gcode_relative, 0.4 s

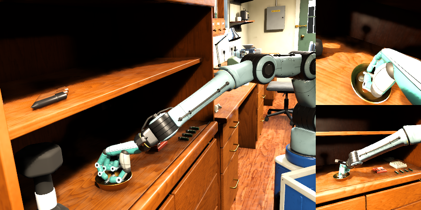R 195 922 13, -11 42 -90, 68 69 24, 1, tips 22 41 129, 22 68 130, 8 53 76, -12 51 68, -26 50 61. Camera -732 1041 498, 92 -31 -25, -33 -94 -6

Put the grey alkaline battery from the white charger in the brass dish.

G91 G1 X0.1 Y0.2 Z-0.4 A0.0 B0.0 C0.0 S0.0
M100 (thumb) -0.5 -2.2 1.2
M100 (index) -0.7 1.9 1.0
